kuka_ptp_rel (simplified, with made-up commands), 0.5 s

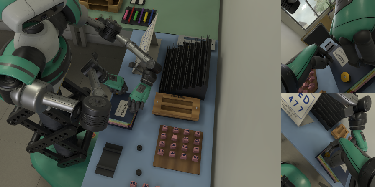R joints 92 13 -115 126 -145 81 -70, 301 74 80, -1 1 -100, 96 29 -1, 12, tips 13 33 123, 23 59 124, 5 62 124, -10 41 56, -22 41 51. L joints 43 29 -52 90 100 -73 -73, 394 -17 77, -12 -33 -94, 33 88 -35, 0, tips 15 -62 114, 25 -45 123, 4 -43 120, -10 -42 58, -22 -41 53. Torso joints 276. Base. Camera 562 -761 1184, -11 60 -79, 98 18 0

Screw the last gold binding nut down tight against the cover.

R: PTP_REL {A1 -0.93, A2 -0.85, A3 0.69, A4 -0.60, A5 0.61, A6 2.62, A7 2.73}
R: GRIP(0.0)
R: SET_thumb({thumb_x 0.2, thumb_y -0.7, thumb_z 0.9})
R: SET_ring({ring_x 0.4, ring_y 1.7, ring_z 0.2})
R: SET_little({little_x -0.6, little_y 1.7, little_z -0.4})
L: GRIP(0.3)
L: SET_thumb({thumb_x -0.7, thumb_y 9.2, thumb_z 7.2})
L: SET_index({index_x 0.2, index_y -5.5, index_z 2.6})
L: SET_middle({middle_x 1.6, middle_y -3.7, middle_z 3.2})
L: SET_ring({ring_x 0.1, ring_y -1.5, ring_z -3.0})
L: SET_little({little_x -0.4, little_y -1.0, little_z -2.6})
